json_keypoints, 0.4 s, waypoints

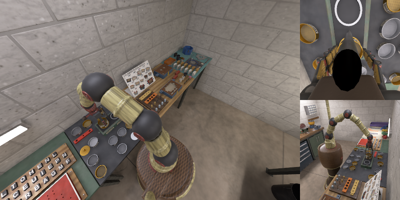R 626 98 119, -1 0 -100, -100 0 1, 78. Base. Camera 29 135 960, 39 -48 -79, -77 -64 1
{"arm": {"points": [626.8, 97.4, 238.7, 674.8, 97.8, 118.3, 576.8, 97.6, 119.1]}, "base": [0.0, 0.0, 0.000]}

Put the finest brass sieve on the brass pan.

{"arm": {"points": [627.3, 97.8, 236.3, 684.6, 98.9, 115.9, 568.4, 97.3, 116.6]}, "base": [0.0, -0.3, 0.000]}
